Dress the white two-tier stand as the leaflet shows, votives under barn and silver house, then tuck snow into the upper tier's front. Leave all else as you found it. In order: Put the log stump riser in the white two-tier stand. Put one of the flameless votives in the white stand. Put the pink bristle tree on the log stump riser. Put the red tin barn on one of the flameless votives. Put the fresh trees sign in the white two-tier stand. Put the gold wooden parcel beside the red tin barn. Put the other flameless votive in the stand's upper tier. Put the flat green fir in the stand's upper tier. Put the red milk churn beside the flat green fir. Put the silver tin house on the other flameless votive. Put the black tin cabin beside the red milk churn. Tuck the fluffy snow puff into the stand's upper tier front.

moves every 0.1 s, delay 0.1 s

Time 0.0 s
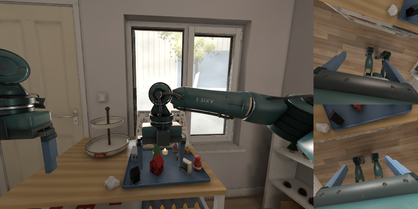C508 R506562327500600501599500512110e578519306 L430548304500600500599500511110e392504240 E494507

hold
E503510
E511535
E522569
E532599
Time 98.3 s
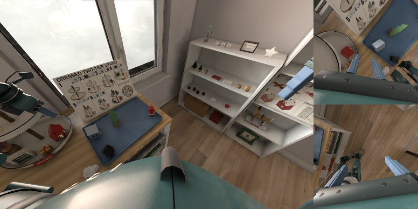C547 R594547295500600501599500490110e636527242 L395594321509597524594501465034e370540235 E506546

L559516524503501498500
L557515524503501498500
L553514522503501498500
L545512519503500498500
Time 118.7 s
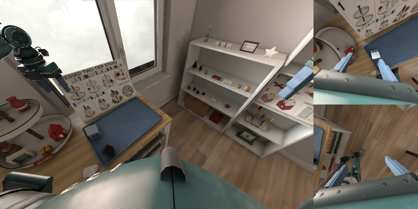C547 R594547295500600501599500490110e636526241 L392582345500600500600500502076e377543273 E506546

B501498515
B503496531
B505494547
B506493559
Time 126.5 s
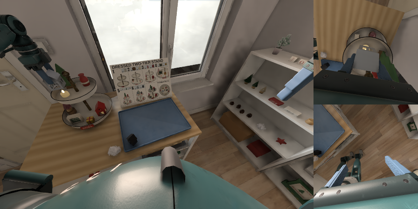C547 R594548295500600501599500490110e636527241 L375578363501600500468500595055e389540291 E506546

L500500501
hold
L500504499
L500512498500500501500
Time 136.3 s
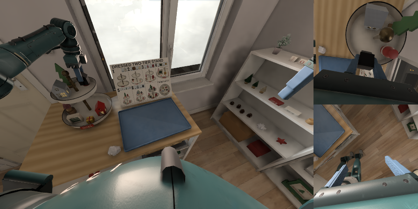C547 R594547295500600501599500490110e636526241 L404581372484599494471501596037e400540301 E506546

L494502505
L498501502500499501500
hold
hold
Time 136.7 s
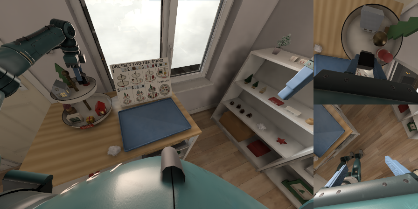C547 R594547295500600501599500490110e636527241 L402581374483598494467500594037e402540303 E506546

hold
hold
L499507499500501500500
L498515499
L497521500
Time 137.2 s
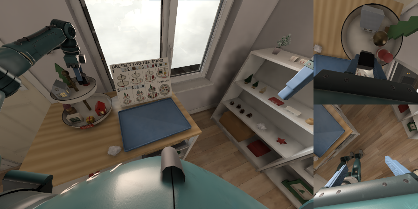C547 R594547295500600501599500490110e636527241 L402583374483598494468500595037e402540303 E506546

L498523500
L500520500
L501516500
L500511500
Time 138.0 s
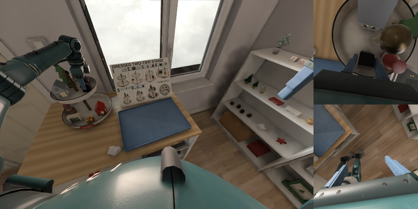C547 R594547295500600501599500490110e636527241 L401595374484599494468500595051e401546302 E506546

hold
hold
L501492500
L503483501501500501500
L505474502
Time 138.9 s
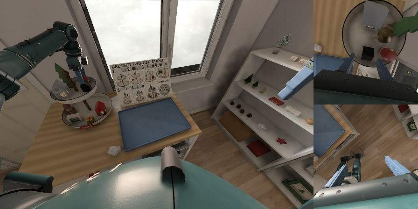C547 R594547295500600501599500490110e636527241 L405583372483598495468499595067e401542303 E506546

L530511459500501500500e473506477
L533521452499504500500e473510474
L532528450499508500500
L531535451499511500500
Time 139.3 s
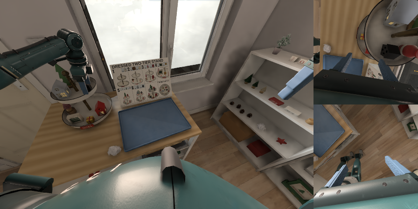C547 R594547295500600501599500490110e636526241 L417588355482598496472499596078e391544294 E506546

L530538452499513500500
L529540453499514500500
L529540453499513500500
L529540453499512500500
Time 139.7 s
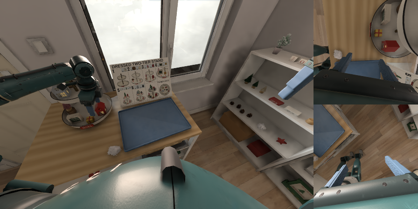C547 R594547295500600501599500490110e636526241 L429604335480598500491499600078e385549285 E506546

L529539453499512499500
L529538454499511498500e501511499
L528536456499509498500
L524531463499507499500
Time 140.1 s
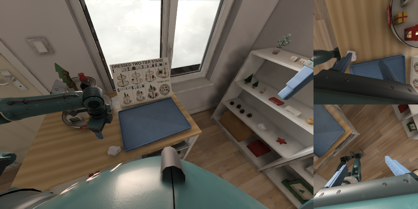C547 R594547295500600501599500490110e636527241 L441621315481598502508499600078e384555283 E506546

L519525470499506499500
L513516480500504498500
L508510487500502499500
L504505494
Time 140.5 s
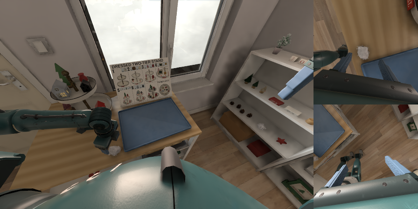C547 R594547295500600501599500490110e636527241 L449630304482598504515499599078e386561285 E506546

L501501499499501500500
hold
hold
L500507500
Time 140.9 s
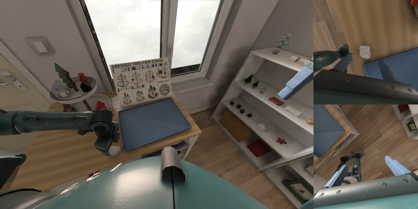C547 R594547295500600501599500490110e636526241 L449631303482598503516500599078e387562285 E506546

L500516499
L498526499
L496532500500500499500
L496530500
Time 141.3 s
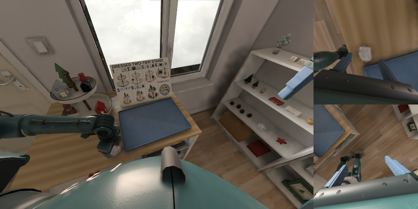C547 R594547295500600501599500490110e636526241 L449639303482598503516500599078e388564285 E506546

L496524500e502506500
L497516500
L499509501501500500460
L499505500500500500460
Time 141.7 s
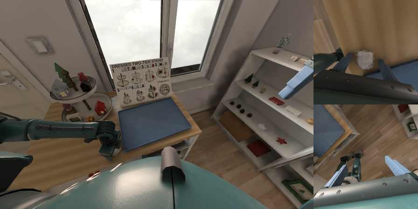C547 R594547295500600501599500490110e636526241 L447648303483599503516500599078e388567285 E506546

L500502500500500500460
L500500500500499500460
L500499500500500500460
L500499500500500500460
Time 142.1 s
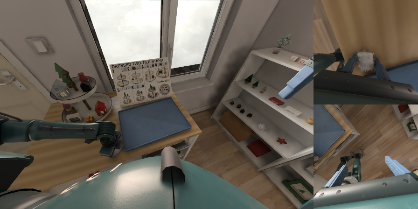C547 R594547295500600501599500490110e636526241 L447649303483599503516500599046e388568285 E506546

L500500500500500500490
L500500500500500500490
L500500500500500500490
L500500500500500500490
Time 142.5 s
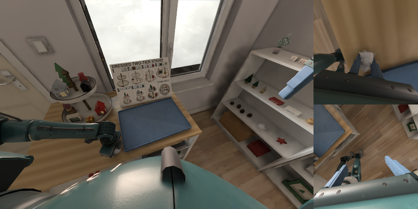C547 R594547295500600501599500490110e636526241 L447649303483598503516500599023e388568285 E506546

L500500500500500500490
hold
L500500500500500500494
hold
hold
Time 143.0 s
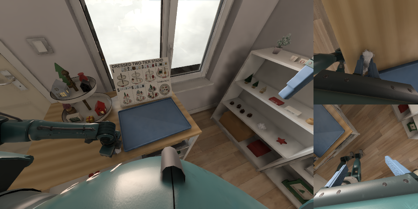C547 R594547295500600501599500490110e636526241 L447649303483598503516500599013e388568285 E506546

hold
L500492500
L500483500
L499477501
L496474503500501500500
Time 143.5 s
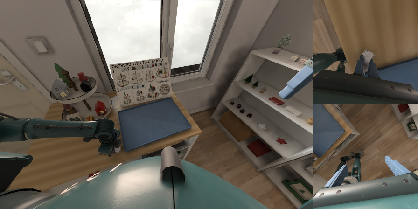C547 R594547295500600501599500490110e636526241 L447644303483599503516500599013e387566284 E506546

L488467510500503500500
L479461517500505500500
L471456524500507501500
L466453529500509501500
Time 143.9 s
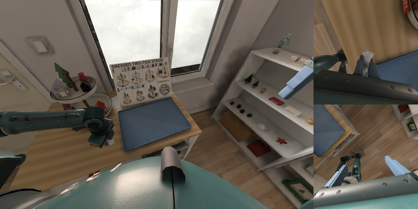C547 R594547295500600501599500490110e636526241 L441629308484599504521500598013e383559280 E506546

L464453533500513501500
L464454535500516500500
L465455537500521500500
L465456540501525501500e496486493
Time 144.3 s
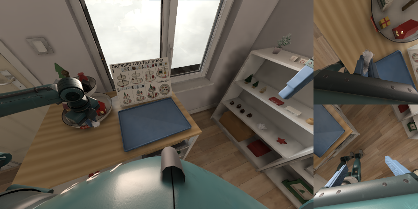C547 R594547295500600501599500490110e636526241 L426609322485599507541500591013e377549271 E506546

L464460542501526501500e499488499
L462464543500526501500
L460471544500524501500
L459479544501519501500
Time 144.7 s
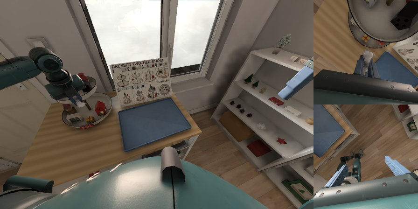C547 R594547295500600501599500490110e636526241 L410592340489599512572500570013e376545270 E506546

L463489538501513501500
L469497531501508501500
L478501521
L486502513
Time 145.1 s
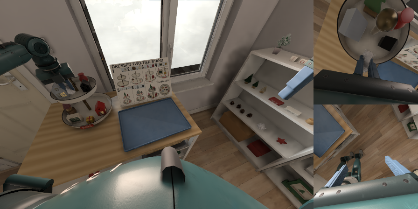C547 R594547295500600501599500490110e636526241 L395588355492599514583499556013e378544275 E506546

L494501506500501501500
hold
L500501500500500501500
hold
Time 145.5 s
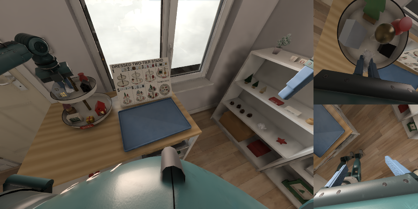C547 R594547295500600501599500490110e636526241 L393588357491599514583500555013e379544277 E506546

hold
L500506501
L500512502
L501520502
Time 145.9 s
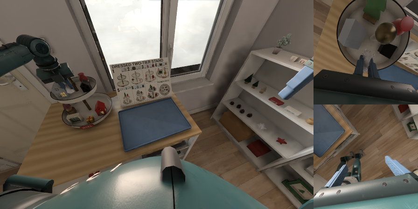C547 R594547295500600501599500490110e636526241 L393590358490598514583500556013e379545277 E506546

L501525501
L500524500
L500519500
L500513500
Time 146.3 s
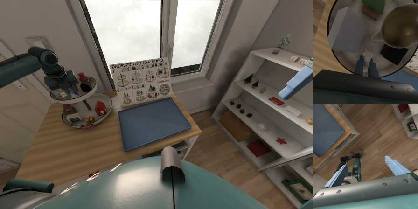C547 R594547295500600501599500490110e636526241 L393599358490598514583500556013e380547277 E506546

L500508500500500500540
L500504500500500500540
L500502500500500500540
L498503499500500500535
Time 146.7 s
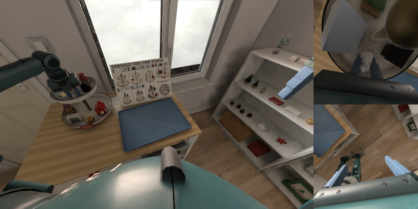C547 R594547295500600501599500490110e636526241 L393602359490598515583500556029e379548277 E506546

hold
hold
L497503498499500501500
hold
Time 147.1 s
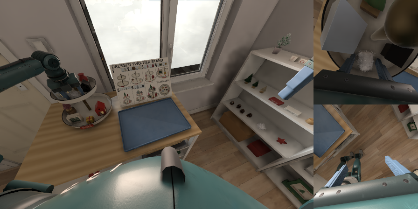C547 R594547295500600501599500490110e636526241 L393602358490598515583500556059e379548277 E506546

hold
hold
L499496499
L500488498
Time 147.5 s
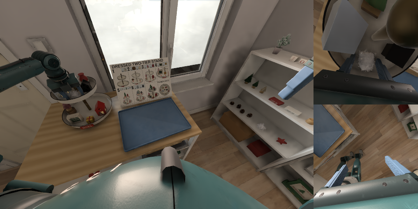C547 R594547295500600501599500490110e636526241 L393602358490598515583500555060e379548277 E506546

L502474497e498490498
L504465494501500500540
L509465491503500501540
L514471488506500504540
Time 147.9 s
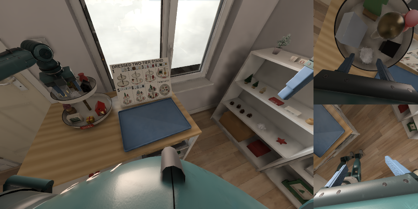C547 R594547295500600501599500490110e636526241 L394590356490598516583500555069e379545276 E506546

L522474482511500507537
L527475478514500509500
L526478478513500509500
L522483482511500507500
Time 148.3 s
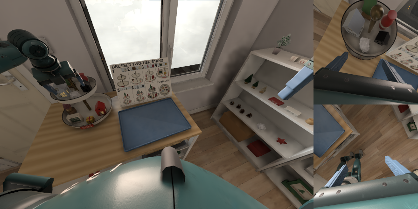C547 R594547295500600501599500490110e636527241 L404579348479592532583500555105e376543269 E506546

L515489488508500505500
L509493492504500503500
L504497496502500501500
hold
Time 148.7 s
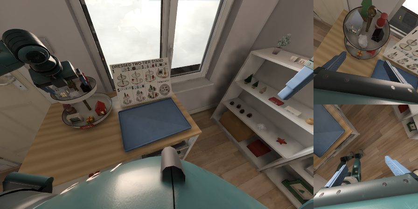C547 R594547295500600501599500490110e636527241 L410575343473587541583500556110e374543266 E506546

L500501500
hold
hold
hold
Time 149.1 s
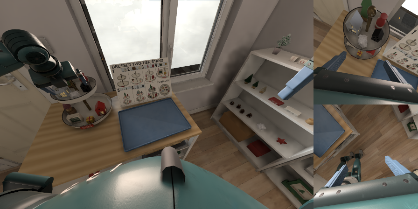C547 R594547295500600501599500490110e636527241 L410575343473587542583500556110e374543266 E506546

hold
hold
hold
hold
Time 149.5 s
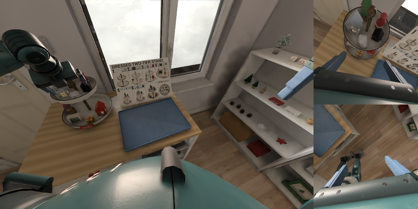C547 R594547295500600501599500490110e636527241 L410575343473587541583500556110e374543266 E506546

done
